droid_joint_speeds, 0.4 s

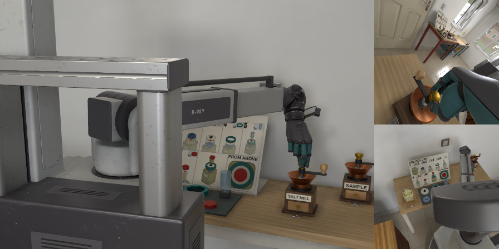R joints 30 88 218 -29 -112 126, 552 -399 164, 0 0 -100, -95 -32 0, 18, tips 12 30 122, 25 62 123, 6 64 123, -8 29 64, -17 31 57. Torso joints 687. Base. Camera -942 -459 594, 94 28 -21, 29 -96 0

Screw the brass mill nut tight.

[0.00, 0.00, 0.000, 0.00, 0.00, 0.00, 0.77, -0.021, -0.063, 0.023, 0.006, 0.038, 0.011, 0.001, 0.033, 0.013, 0.000, 0.000, 0.003, 0.000, 0.000, 0.000, 0.000, 0.000, 0.000, 0.000]
